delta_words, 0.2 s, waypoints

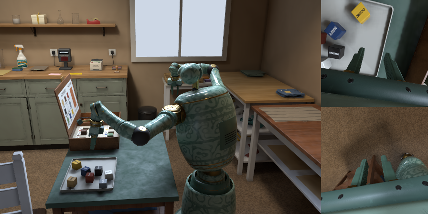R 121 664 2218, 4 99 16, 96 0 -26, 30. L -360 719 1410, -18 98 -1, -4 0 100, 44. Base. Camera 834, 0 33 94, 100 -1 0

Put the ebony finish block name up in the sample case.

R down 1 tipaway 0 open 1 L right 31 down 13 near 70 cw 1 B500500500
